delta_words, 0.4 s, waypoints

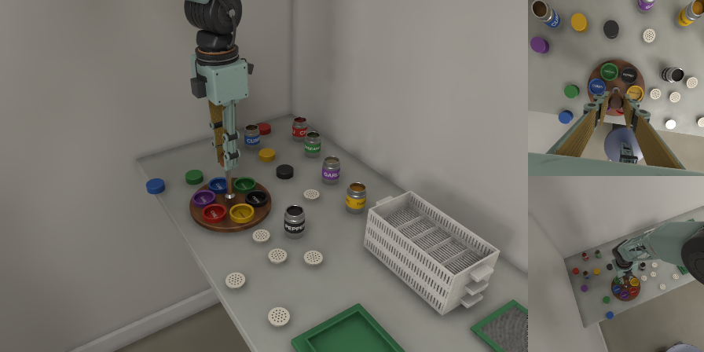R -105 540 870, 0 100 0, 52 0 -86, 32. Camera 694, -2 57 82, 100 3 0

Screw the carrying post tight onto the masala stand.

R right 0 cw 7 close 32
